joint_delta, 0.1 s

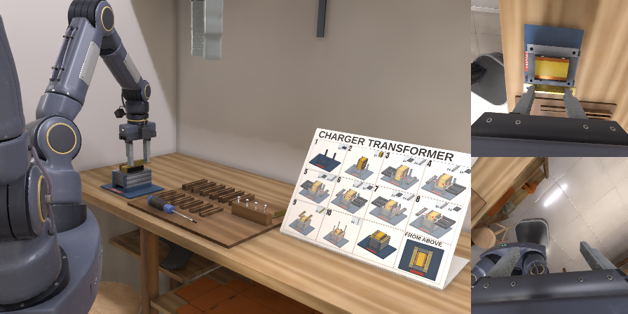R joints -92 14 -98 69 -6 111 -9, 346 -279 481, 0 0 -100, 0 -100 0, 110. L joints 35 19 -30 96 1 50 63, 258 580 108, 1 -1 -100, 81 59 0, 51. Torso joints 525. Base. Camera 260 -889 493, 20 95 -25, 98 -20 3

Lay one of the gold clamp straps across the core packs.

L507511503502506487493490 B500500500
